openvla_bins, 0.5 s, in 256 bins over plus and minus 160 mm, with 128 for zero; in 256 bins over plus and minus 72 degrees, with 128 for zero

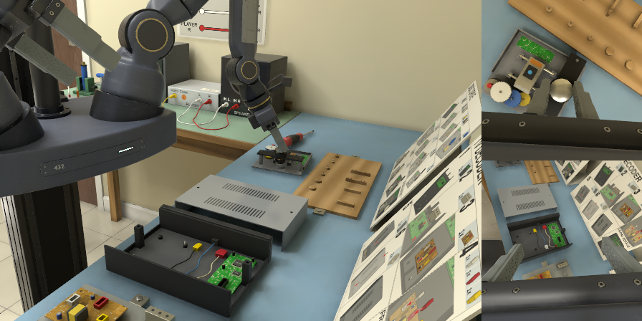R -184 -110 485, 63 51 59, 68 0 -73, 110. L 109 -44 1108, 47 80 37, 7 38 -92, 32. Base. Camera 454, 4 -92 -38

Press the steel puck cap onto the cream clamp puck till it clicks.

128 128 128 128 128 128 255 127 133 130 129 128 127 50 128 128 128
